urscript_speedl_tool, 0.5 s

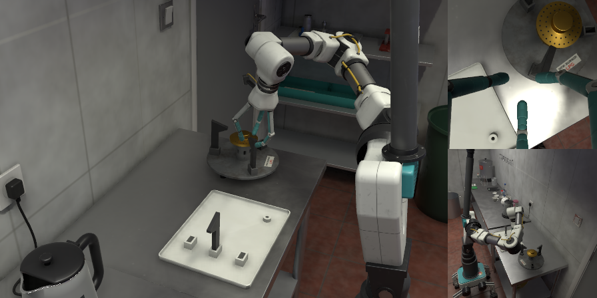R 98 706 1306, -15 94 29, 98 10 20, 41, tips 0 -28 199, 23 13 199, -23 13 200. Base. Camera 897, 1 50 87, 100 -2 0

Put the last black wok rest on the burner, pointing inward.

speedl(in_tool([-0.206, -0.107, -0.044, 0.05, -0.52, 0.48]), a=5)
rq_move(194)
set_thumb([0.000, 0.000, 0.000])
set_index([0.000, 0.000, 0.000])
set_middle([0.000, 0.000, 0.000])
set_base([0.000, 0.000, 0.000])
